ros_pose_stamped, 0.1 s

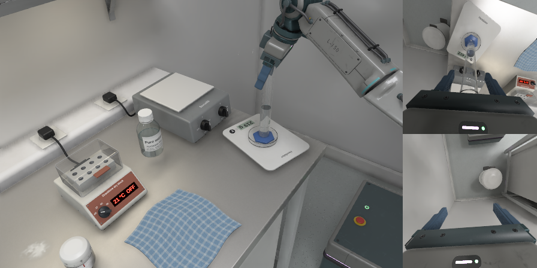R 725 -239 284, 0 0 -100, 0 100 0, 110. L 497 406 226, 31 5 -95, -17 99 0, 72. Camera 135 1076 649, 52 -58 -63, -77 -63 -5
right_pose: {position: {x: 0.7251, y: -0.2388, z: 0.2838}, orientation: {x: 0.000, y: -1.000, z: 0.001, w: 0.000}}
right_gripper: {position: 0.1100}
left_pose: {position: {x: 0.4974, y: 0.4055, z: 0.2261}, orientation: {x: -0.085, y: 0.984, z: 0.013, w: 0.157}}
left_gripper: {position: 0.0723}

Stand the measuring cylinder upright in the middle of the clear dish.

left_pose: {position: {x: 0.4959, y: 0.4051, z: 0.2289}, orientation: {x: -0.085, y: 0.984, z: 0.013, w: 0.157}}
